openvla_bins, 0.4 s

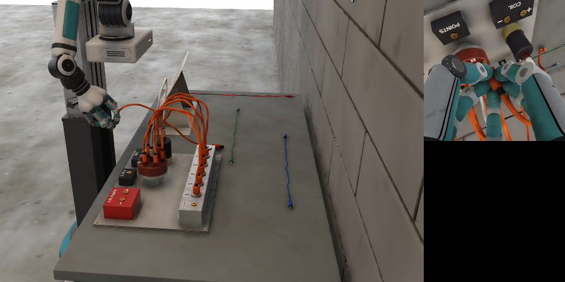R -341 -65 1611, 52 68 51, 81 -59 -5, 16, tips 0 -17 144, 12 -4 146, 11 12 144, -10 12 144, -12 -3 146. Base. Camera 832, 0 -91 -42

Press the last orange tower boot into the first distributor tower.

134 147 112 133 139 125 1 128 128 128 128 128 128 128 128 128 128 128 128 128 128 128 128 128 128
